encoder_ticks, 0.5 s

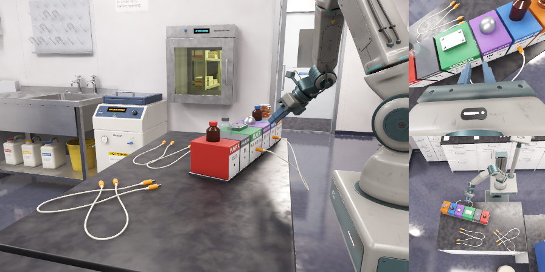R joints 31 23 -44 130 97 45 -119, 331 -409 1008, 63 -28 -72, -50 -86 -10, 26. Torso joints 544. Base. Camera 319 667 1203, 24 -94 -24, -97 -25 1
2397,2312,1542,3530,3155,2556,696,26,544,0,0,2048

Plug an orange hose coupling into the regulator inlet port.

2174,2114,1569,3591,2865,2302,1202,32,544,0,0,2048
